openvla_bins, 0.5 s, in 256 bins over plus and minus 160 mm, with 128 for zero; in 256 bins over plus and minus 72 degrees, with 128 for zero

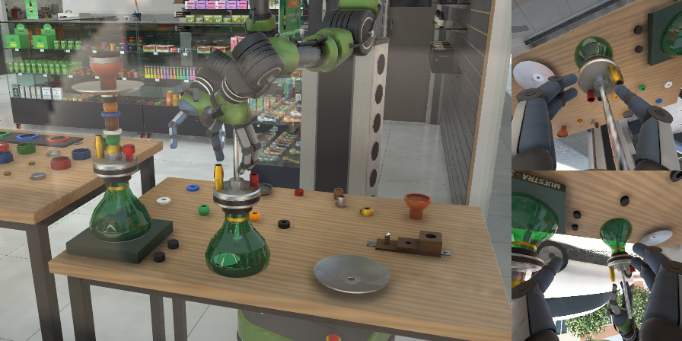R -148 -71 1334, 7 93 -37, 100 -4 9, 101, tips 0 -60 145, 12 58 146, -12 58 147. L -49 -22 1086, 0 88 47, -74 -32 59, 54, tips 0 36 146, 12 -36 146, -12 -36 146. Base. Camera 1277, 0 -95 -31

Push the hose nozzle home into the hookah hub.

128 128 128 128 128 128 204 128 128 128 128 128 128 128 128 128 120 126 134 126 136 128 67 128 119 128 128 138 128 128 138 128 128 128 128
